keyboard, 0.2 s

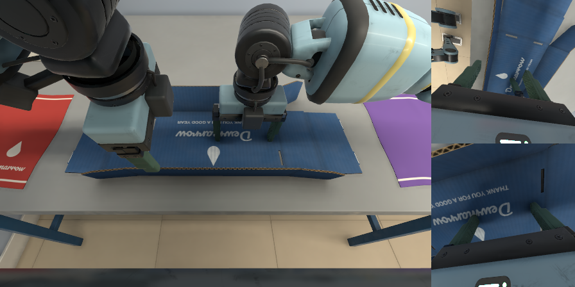R 63 351 258, 0 100 1, 100 0 -1, 105. L -93 245 178, 1 99 16, -2 -16 99, 85. Base. Head 0 56. Camera 365, 0 83 56, 100 0 0

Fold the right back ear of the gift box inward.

L> a23 f2 s15 k2 x31
